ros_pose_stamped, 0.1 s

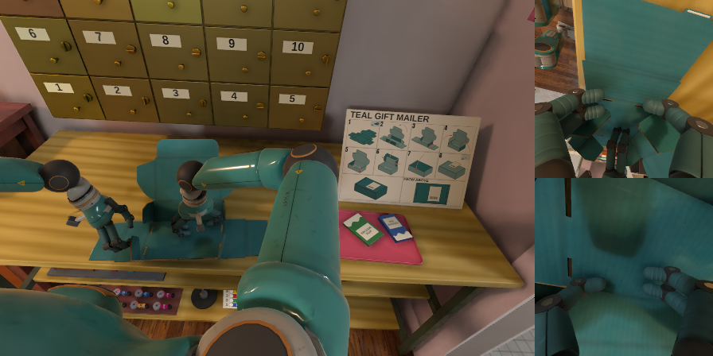R 522 -36 4, 11 9 -99, -41 91 4, 45, tips 0 -31 130, 12 31 131, -12 31 131. L 466 137 30, 3 -36 -93, 97 25 -6, 46, tips 0 33 130, 12 -31 130, -12 -31 130. Base. Camera 28 -230 651, 75 0 -66, 3 -100 4
right_pose: {position: {x: 0.5217, y: -0.0359, z: 0.0038}, orientation: {x: -0.211, y: 0.975, z: 0.033, w: 0.065}}
right_gripper: {position: 0.0454}
right_thumb: {thumb_x: 0.0000, thumb_y: -0.0313, thumb_z: 0.1296}
right_index: {index_x: 0.0115, index_y: 0.0314, index_z: 0.1305}
right_middle: {middle_x: -0.0115, middle_y: 0.0309, middle_z: 0.1309}
left_pose: {position: {x: 0.4656, y: 0.1372, z: 0.0299}, orientation: {x: 0.598, y: 0.780, z: -0.137, w: 0.125}}
left_gripper: {position: 0.0464}
left_thumb: {thumb_x: 0.0000, thumb_y: 0.0326, thumb_z: 0.1299}
left_index: {index_x: 0.0115, index_y: -0.0309, index_z: 0.1300}
left_middle: {middle_x: -0.0115, middle_y: -0.0310, middle_z: 0.1304}
base: {forward: 0.0000, left: 0.0000, turn_left: 0.000}

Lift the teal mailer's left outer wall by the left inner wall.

right_pose: {position: {x: 0.5209, y: -0.0362, z: -0.0066}, orientation: {x: -0.210, y: 0.975, z: 0.030, w: 0.066}}
right_gripper: {position: 0.0501}
right_thumb: {thumb_x: 0.0000, thumb_y: -0.0317, thumb_z: 0.1314}
right_index: {index_x: 0.0115, index_y: 0.0374, index_z: 0.1361}
right_middle: {middle_x: -0.0115, middle_y: 0.0309, middle_z: 0.1307}
left_pose: {position: {x: 0.4671, y: 0.1387, z: 0.0289}, orientation: {x: 0.594, y: 0.784, z: -0.136, w: 0.121}}
left_gripper: {position: 0.0465}
left_index: {index_x: 0.0115, index_y: -0.0306, index_z: 0.1300}
left_middle: {middle_x: -0.0115, middle_y: -0.0309, middle_z: 0.1311}
base: {forward: 0.0000, left: 0.0001, turn_left: 0.000}
